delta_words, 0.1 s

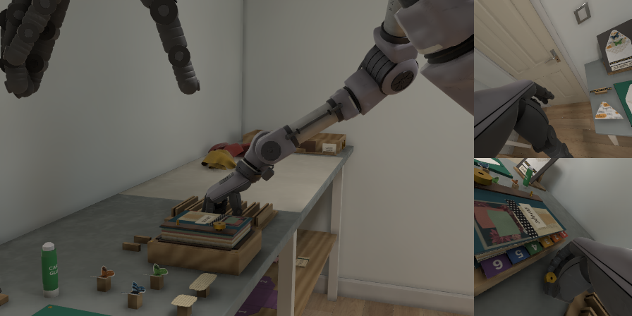R -30 390 1189, 0 100 0, -99 0 -11, 17, tips 15 31 124, 22 63 125, 5 63 126, -11 40 63, -27 38 56. L -95 14 400, 0 100 0, 98 0 21, 96, tips 15 12 123, 26 -105 124, 5 -106 125, -16 -106 122, -40 -102 103. Base. Camera 407, 0 18 98, 100 -1 0

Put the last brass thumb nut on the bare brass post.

R up 7 away 1 close 15t501512496i500495499m500494498r500500497l500500498 B500500500
